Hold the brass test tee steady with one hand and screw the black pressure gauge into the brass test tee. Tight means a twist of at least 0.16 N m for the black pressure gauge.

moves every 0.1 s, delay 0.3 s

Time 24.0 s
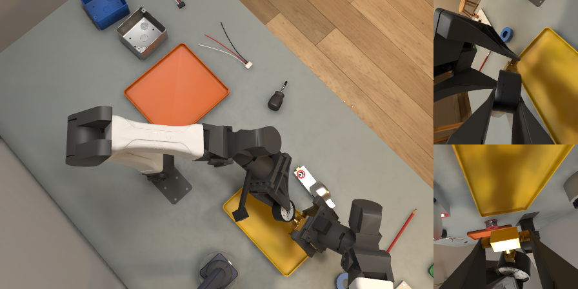C577 R549767267435565539447498415059 L541756272567557453435576501026

L506498501500500499500
L505499501
L504499501500500499500
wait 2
L504499501500499499500
hold
L504500502500499500500
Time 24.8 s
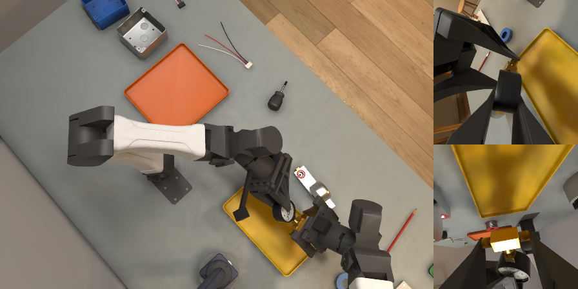C577 R549767266435565539447497416059 L541757273567558453435576500026

L504501502
L504502502
hold
L503502502
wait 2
L501501504500498500500
L498500505
L494498507500497499500
L490497508499496498500
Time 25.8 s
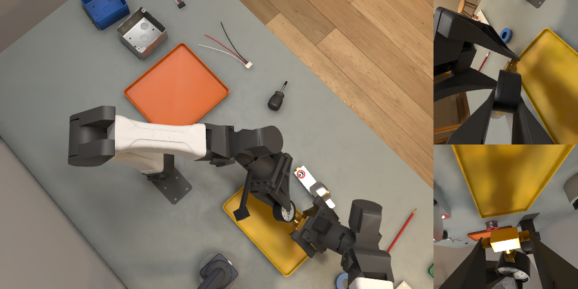C577 R549767266435565539446497416059 L541757273567558453435576500026

L491498506
L494498503499498498500
L499498499499500498500
L502499497499501498500
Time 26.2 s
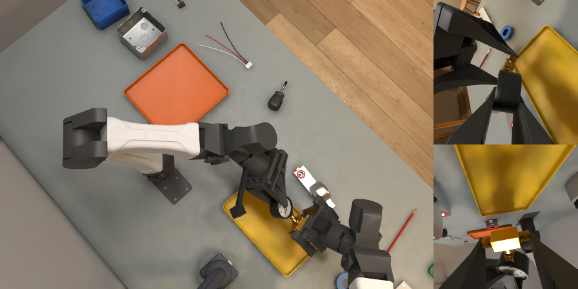C577 R549767267435564540447498415059 L539756275569557455436576497026

L504499496
L504499496499501498500
hold
hold
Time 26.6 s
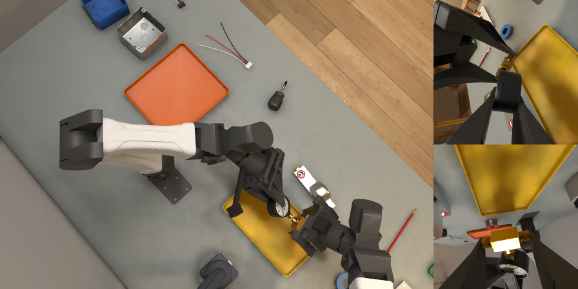C577 R549767267435564540447498415059 L538757275569556455436577497026

hold
L502494499500501500500
L502490499501500501500
L502484500502500502500
L503480501503500501500
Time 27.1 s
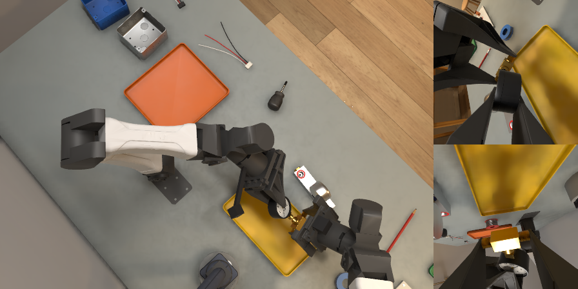C577 R549767267435564540447498415059 L538757274569556454436577498026

L506482500
L508489498501501499500
L508495497
L507496497501501498500
